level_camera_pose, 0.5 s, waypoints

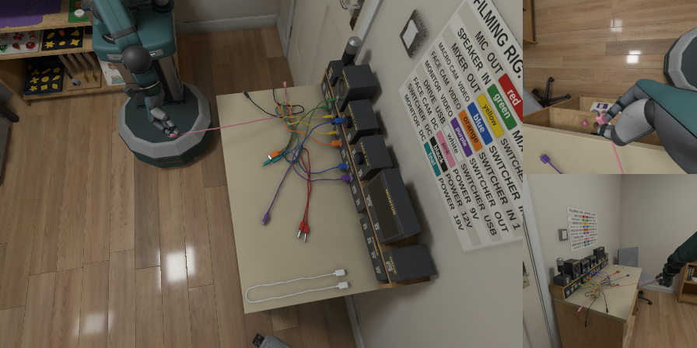R -242 844 480, 69 40 -61, -48 88 4, 0, tips 16 36 123, 17 56 125, 7 45 62. Base. Camera 996, 3 92 38, 100 -4 0
R439711370569540439452588504000t500500500i500500500m500500500 B500500500

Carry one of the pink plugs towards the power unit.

R435711366565543437452587511000t502519492i503481491
